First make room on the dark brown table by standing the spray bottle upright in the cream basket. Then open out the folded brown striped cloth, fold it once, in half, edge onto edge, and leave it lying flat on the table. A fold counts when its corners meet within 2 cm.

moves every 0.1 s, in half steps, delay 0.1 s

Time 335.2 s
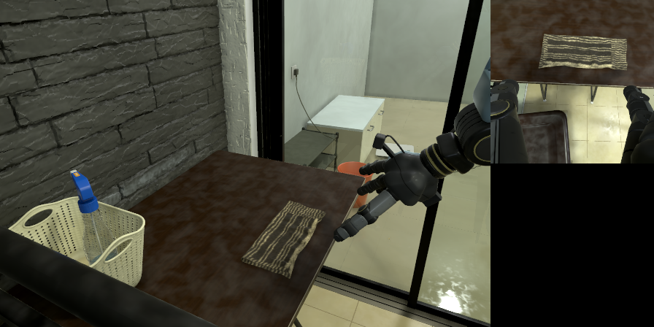C526 R552604408439572534549500587152t500407676i530625657m500590678r470625657e609446348

hold
hold
hold
hold
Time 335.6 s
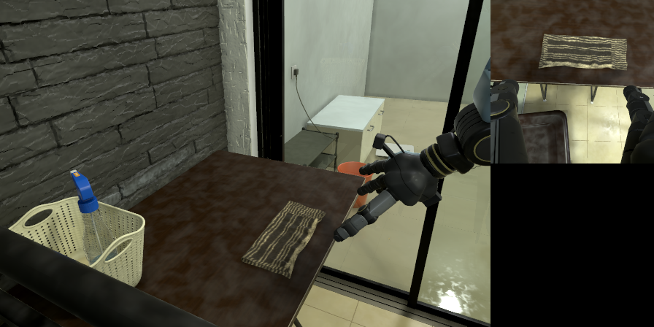C526 R552604408439572534549500587152t500407676i530625657m500590678r470625657e609446348

done
